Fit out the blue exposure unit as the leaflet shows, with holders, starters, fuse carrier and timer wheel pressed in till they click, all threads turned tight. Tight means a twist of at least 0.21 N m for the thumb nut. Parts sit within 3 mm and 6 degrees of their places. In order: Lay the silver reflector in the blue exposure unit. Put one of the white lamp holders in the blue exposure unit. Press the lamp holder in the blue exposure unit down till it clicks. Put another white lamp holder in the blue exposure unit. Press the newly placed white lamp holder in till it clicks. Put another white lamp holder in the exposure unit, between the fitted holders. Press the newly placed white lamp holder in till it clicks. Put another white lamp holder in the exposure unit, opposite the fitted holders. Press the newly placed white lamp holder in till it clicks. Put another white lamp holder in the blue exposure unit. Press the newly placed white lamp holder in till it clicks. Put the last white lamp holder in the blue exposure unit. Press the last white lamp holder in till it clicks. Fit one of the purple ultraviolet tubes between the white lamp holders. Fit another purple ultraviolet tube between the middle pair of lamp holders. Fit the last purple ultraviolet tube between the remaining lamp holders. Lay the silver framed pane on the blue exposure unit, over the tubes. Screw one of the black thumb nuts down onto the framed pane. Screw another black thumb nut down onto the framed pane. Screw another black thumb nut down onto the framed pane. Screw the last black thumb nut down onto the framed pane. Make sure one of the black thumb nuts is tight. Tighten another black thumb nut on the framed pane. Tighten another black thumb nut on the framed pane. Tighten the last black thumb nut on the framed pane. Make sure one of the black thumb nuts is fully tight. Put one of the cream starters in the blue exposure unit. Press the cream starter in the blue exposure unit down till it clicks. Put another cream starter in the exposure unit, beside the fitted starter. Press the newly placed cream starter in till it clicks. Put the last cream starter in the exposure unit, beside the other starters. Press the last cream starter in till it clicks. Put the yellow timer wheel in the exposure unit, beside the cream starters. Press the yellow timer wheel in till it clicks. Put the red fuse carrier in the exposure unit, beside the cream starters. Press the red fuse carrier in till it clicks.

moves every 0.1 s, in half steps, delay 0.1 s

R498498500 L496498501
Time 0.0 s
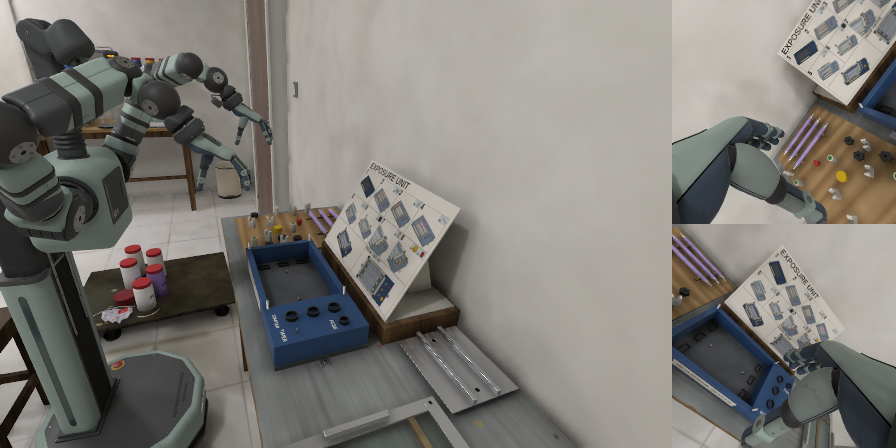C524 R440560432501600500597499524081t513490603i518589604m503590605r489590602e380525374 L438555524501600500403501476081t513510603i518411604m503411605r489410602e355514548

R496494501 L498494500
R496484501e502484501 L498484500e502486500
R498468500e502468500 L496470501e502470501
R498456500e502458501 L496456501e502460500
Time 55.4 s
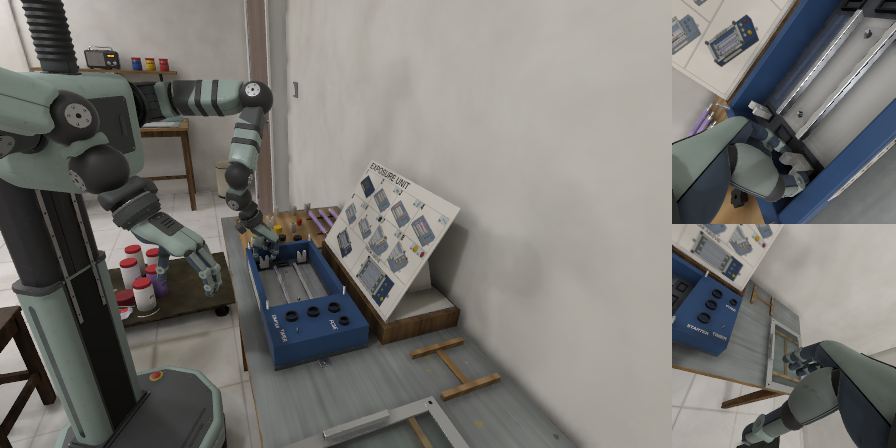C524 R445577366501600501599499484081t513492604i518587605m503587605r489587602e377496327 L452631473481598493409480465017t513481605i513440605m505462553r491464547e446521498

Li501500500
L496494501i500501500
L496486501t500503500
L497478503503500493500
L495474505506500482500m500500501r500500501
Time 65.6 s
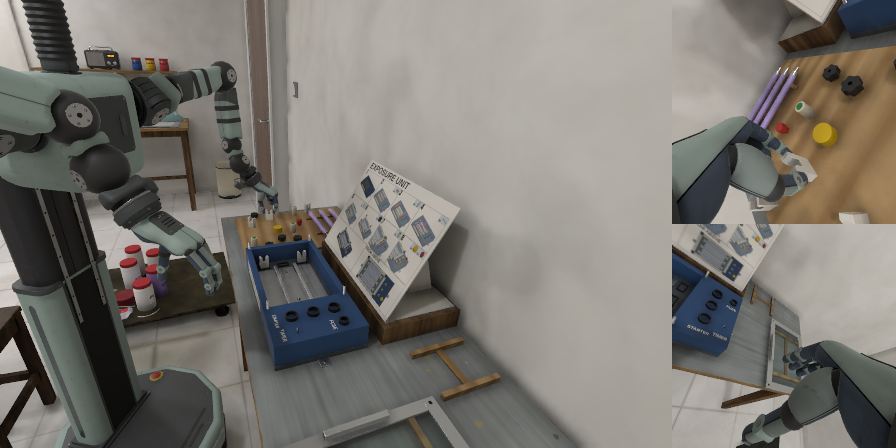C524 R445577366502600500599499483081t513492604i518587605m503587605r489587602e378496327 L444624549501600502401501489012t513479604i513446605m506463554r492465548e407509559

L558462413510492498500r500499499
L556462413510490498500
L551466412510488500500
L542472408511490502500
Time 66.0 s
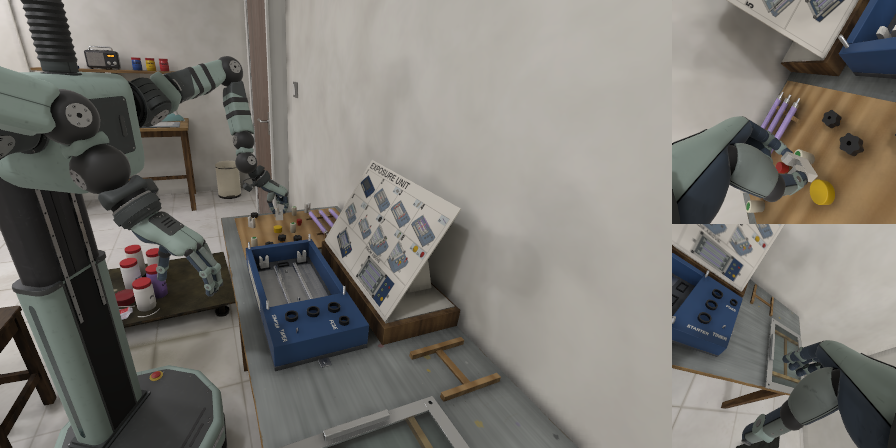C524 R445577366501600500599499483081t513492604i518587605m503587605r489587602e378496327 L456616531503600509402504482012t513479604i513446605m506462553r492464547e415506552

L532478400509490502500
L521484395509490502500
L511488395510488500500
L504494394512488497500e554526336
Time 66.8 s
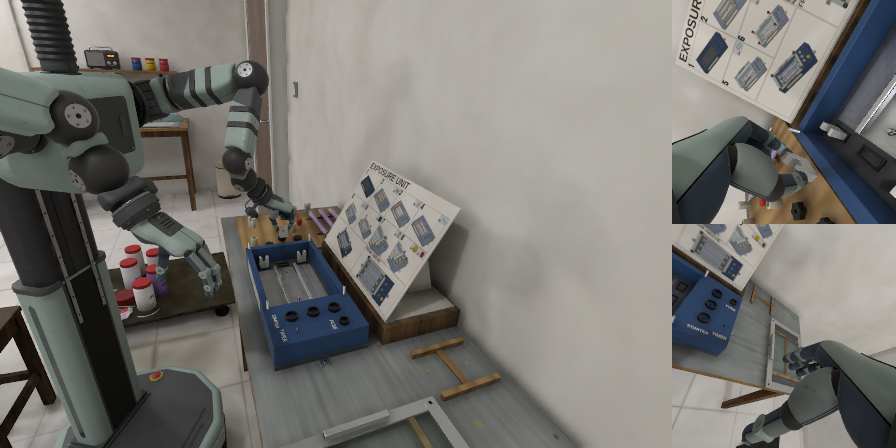C524 R445577366502600500599499483081t513492604i518587605m503587605r489587602e377496327 L465613485500597523405508468012t513479604i513446605m506462553r492464547e444510489

L500572471504496499500e492566438
L499556496502498500500e498556474
L499524504
hold
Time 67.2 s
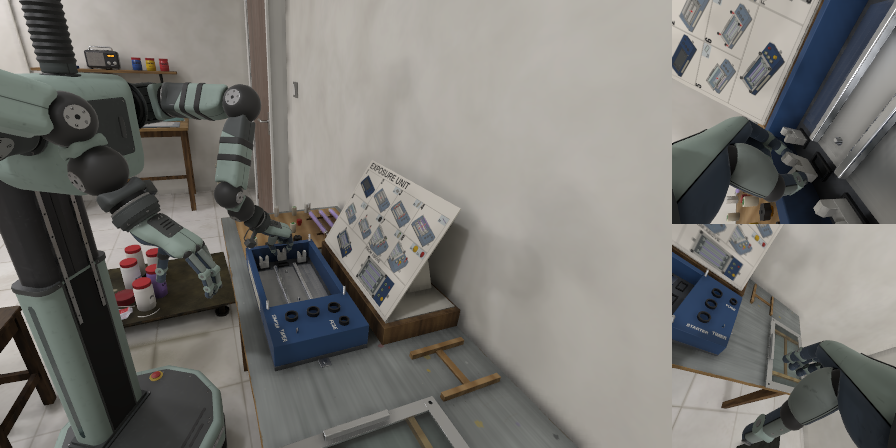C524 R445577365501600501599499484081t513492604i518587605m503587605r489587602e377496327 L465627477500596528407510465012t513479604i513446605m506462553r492464547e442523473

hold
hold
hold
hold
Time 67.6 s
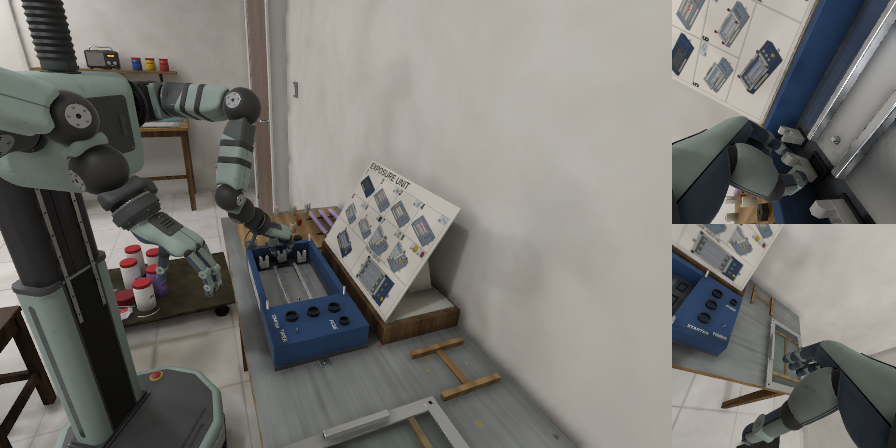C524 R445577366502600501599499483081t513492604i518587605m503587605r489587602e378495327 L465628477500596528407510465012t513479604i513446605m506462553r492464547e442524472

L499500506
hold
L499498504
hold
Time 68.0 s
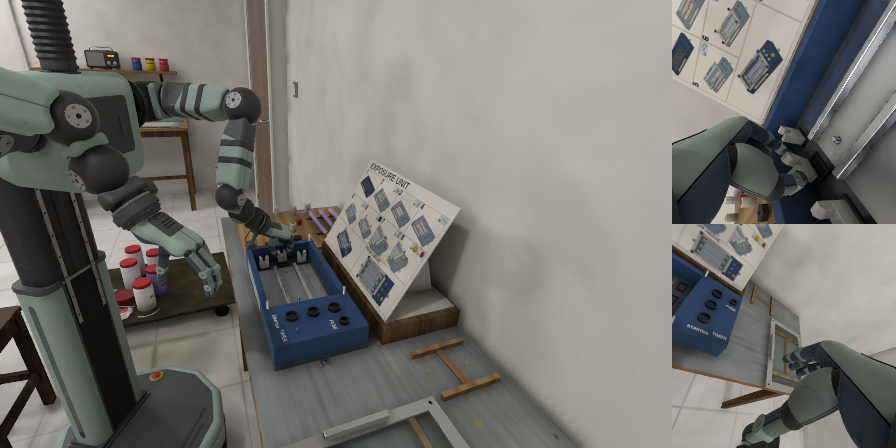C524 R445577366501600501599499483081t513492604i518587605m503587605r489587602e378495327 L465628478500596528407510465012t513479604i513446605m506462553r492464547e443524473

hold
L501502496497500497500
L503502493496500493500
L501504496
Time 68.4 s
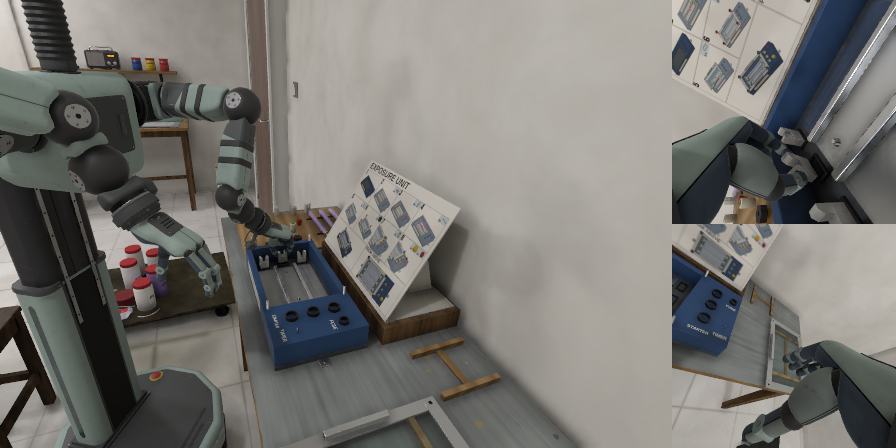C524 R445577366502600501599499483081t513492604i518587605m503587605r489587602e378495327 L466628477502596527407511465012t513479604i513446605m506462553r492464547e443524473

L500504500
L499504502
L498506500
L495504497
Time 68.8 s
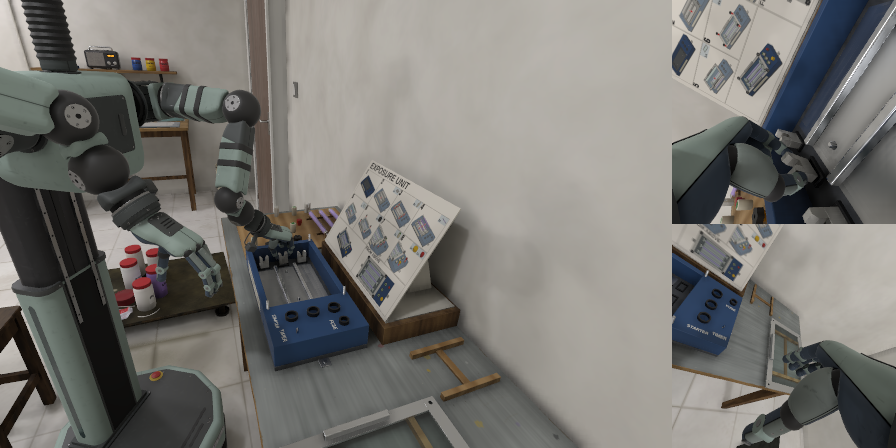C524 R445577366502600501599499483081t513492604i518587605m503587605r489587602e378495327 L466629476503596526407512465012t513479604i513446605m506462553r492464547e442525472

L494500493498500500500
L501500496496498511500
L507502503490498519500
L502502508479500509500
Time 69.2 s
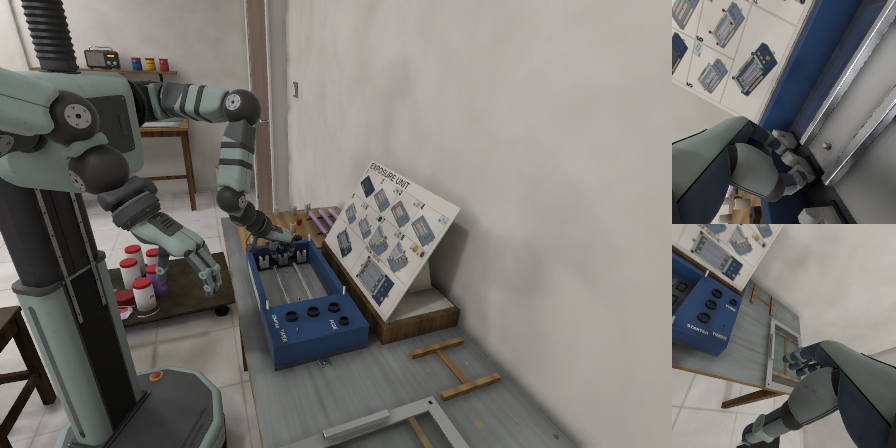C524 R445577365501600501599499484081t513492604i518587605m503587605r489587602e378495327 L466630475498597524407507464012t513478604i512445606m506462553r492464547e442525472

L497500513472500496500i504520492
L493500514471500490500
L493500514471500490500
L494502512482500494500
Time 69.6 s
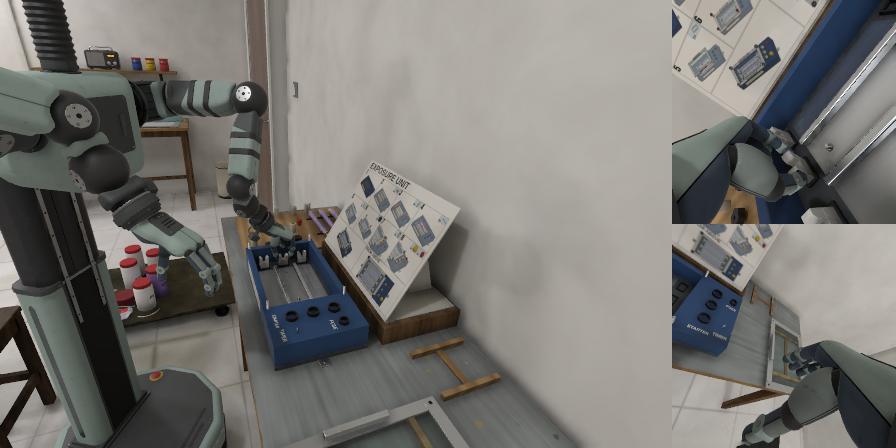C524 R445577366502600501599499484081t513492604i518587605m503587605r489587602e378495327 L466630477500600505407502463012t513478604i515446606m506462553r492464547e445521483

L496504509493500497500
hold
hold
hold
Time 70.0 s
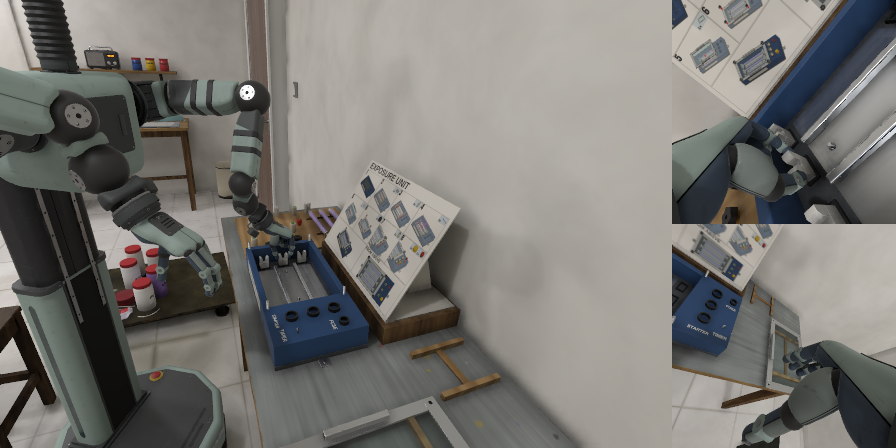C524 R445577366502600501599499483081t513492604i518587605m503587605r489587602e378495327 L466631478502600499407502463012t513478604i515446605m506462553r492464547e446520488

hold
Lt502485496i501515495
Lt501495499i500505499
Lt500501500i500499500
hold
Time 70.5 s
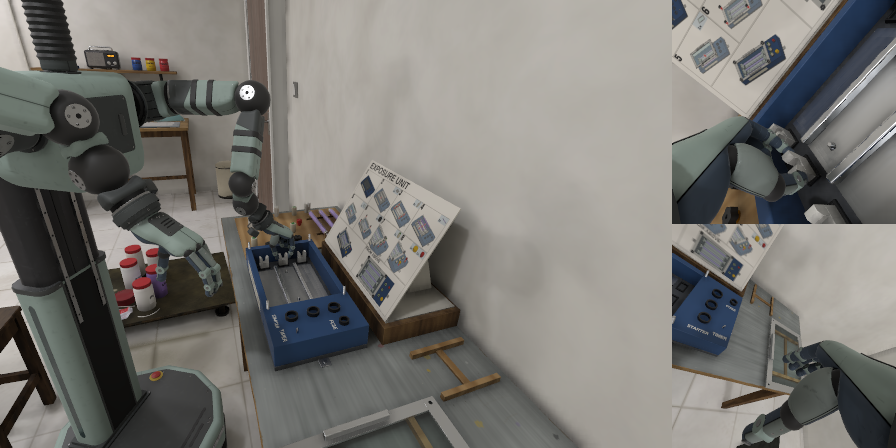C524 R445577366501600501599499484081t513492604i518587605m503587605r489587602e378495327 L466631478502600500407502463013t513479604i515445606m506462553r492464547e446520488

Lt500501500
Lt500501500i501500500
Lt500503500i501498500
Lt500504500i501496500
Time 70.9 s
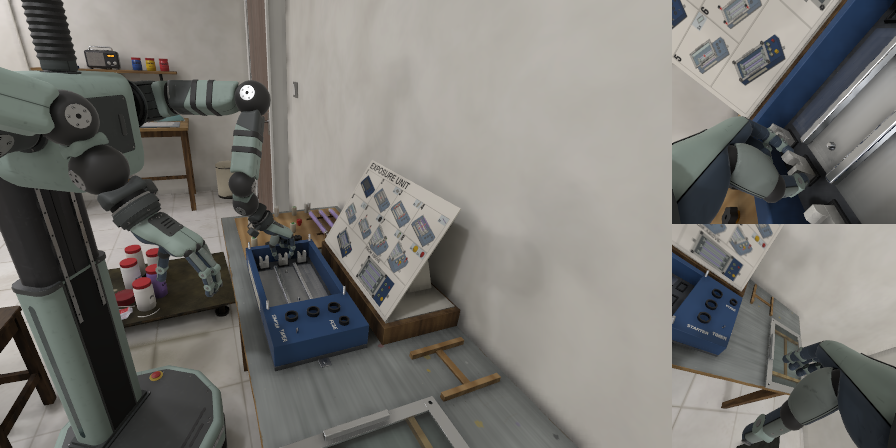C524 R445577366501600501599499483081t513492604i518587605m503587605r489587602e378495327 L466631478502600500407502463016t513481604i516444606m506462553r492464547e446520488

hold
Lt500501500i499497500m500501504r500501503
Lt500499500i498498500m500502506r500501504
L499490502i497499500m500502506r500501504
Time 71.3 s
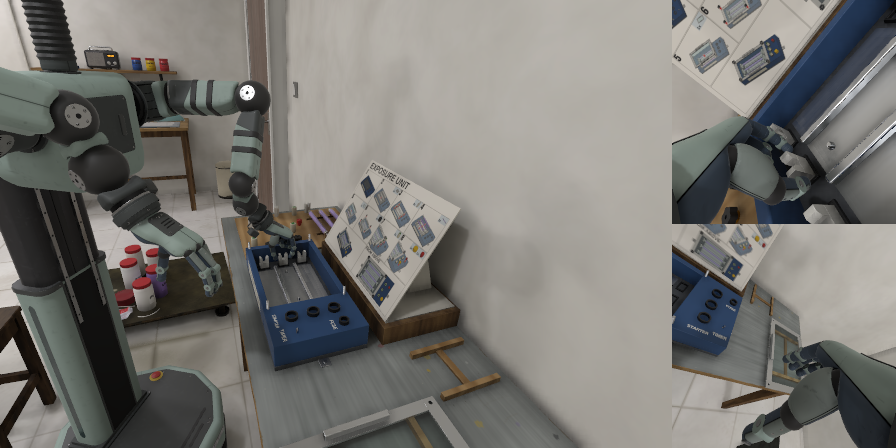C524 R445577366501600501599499484081t513492604i518587605m503587605r489587602e378495327 L466631478502600500407502463020t513484604i516440606m506463555r492464548e446520488

L499482502m499500505r500501505
L497476503500502500500m499500504r500501504
L495476503r500501504
L497484503
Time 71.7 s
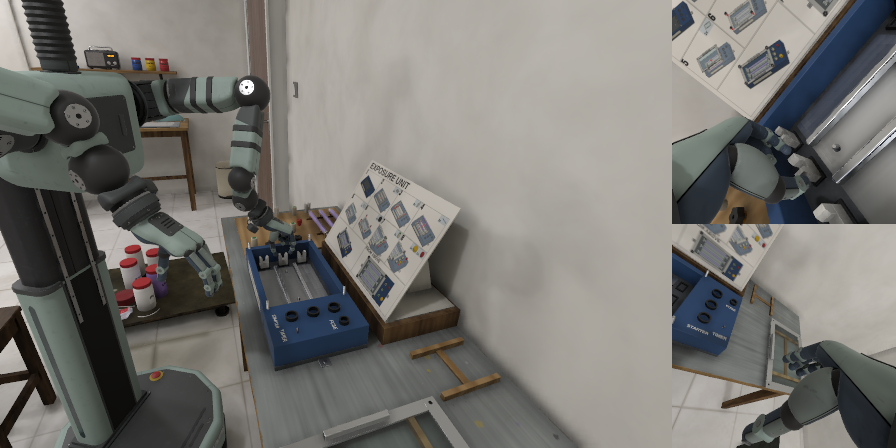C524 R445577366501600501599499483081t513492604i518587605m503587605r489587602e378495327 L466627478502600500407502464019t513483604i513439606m505464561r492466553e445517489

hold
Lr500500501
hold
Lt500498500i500503499
L496500501500502500500t500495500i500506499
Lt500492500i500507500
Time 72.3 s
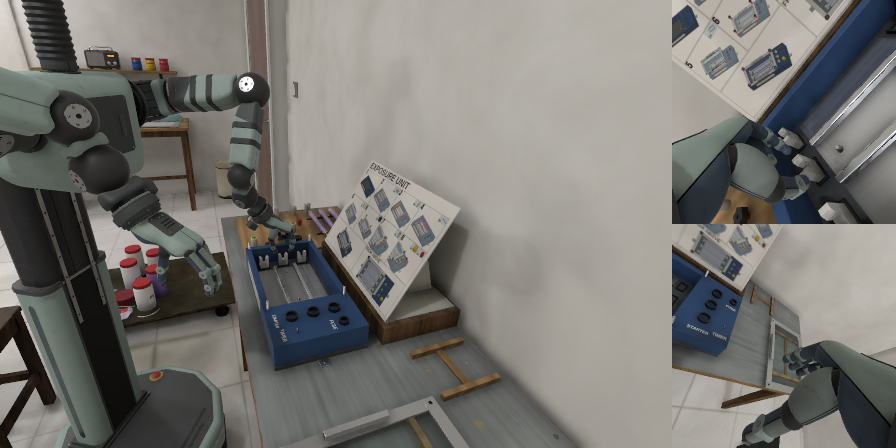C524 R445577366501600501599499483081t513492604i518587605m503587605r489587602e378495327 L465626478502600500407501464018t513483604i513439606m505464562r492466555e445516489

L499500502500502500500t500490500i500508500
Lt500496500i500504500
Lt500497500i500505500
Lt500497499i500504499
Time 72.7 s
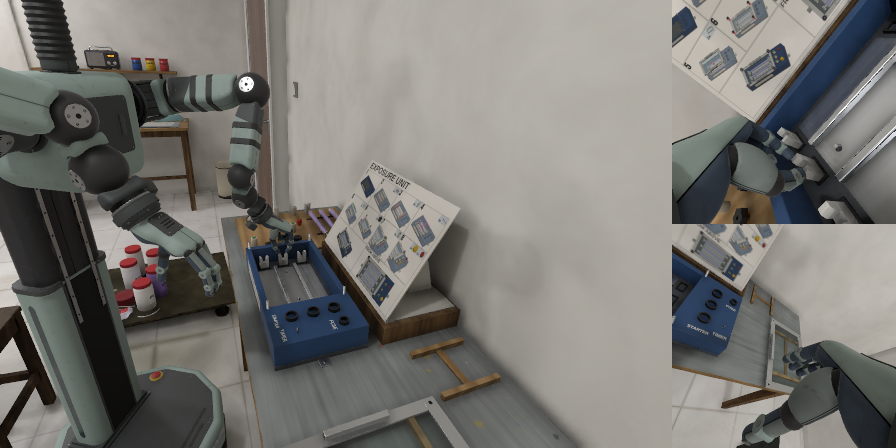C524 R445577366501600501599499484081t513492604i518587605m503587605r489587602e378495327 L465626478502600500406501465006t513474604i513447605m505464562r492466556e445516490

Lt501484495i502516494m500499498r500500498
Lt500499500i500501500m500499500r500501500
L498502500t500493498i501507498r500500499
L498506500t500493497i501507497m500500497r500500498
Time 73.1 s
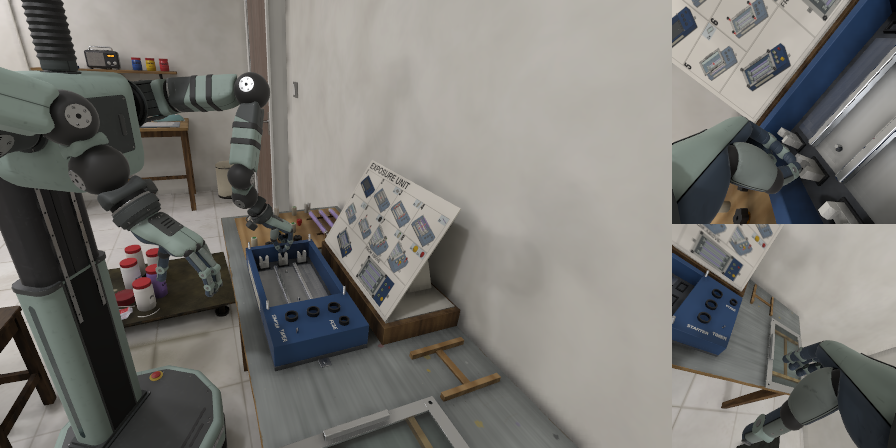C524 R445577366501600501599499483081t513492604i518587605m503587605r489587602e378495327 L465626478502600500406501465000t513466603i514456603m505463561r492466555e445516490

L499510502t499504501i499495501m500500501r500500501
L499512502i499493502
L498512500m500500502r500500502
L497516503500500502500
